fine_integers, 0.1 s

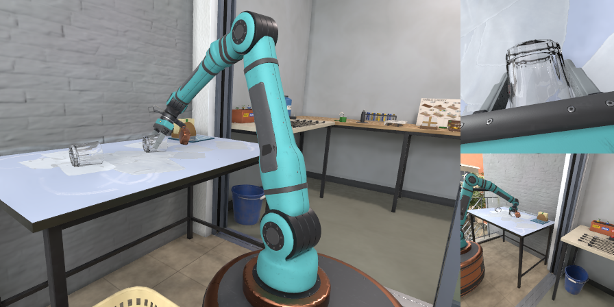R 766 -153 786, 23 49 -84, 90 -44 -1, 78. Base. Camera -153 742 1015, 49 -85 -20, -86 -50 4
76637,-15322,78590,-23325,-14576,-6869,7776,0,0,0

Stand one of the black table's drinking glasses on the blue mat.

76646,-15296,79928,-23324,-14574,-6863,6757,13,-11,-1
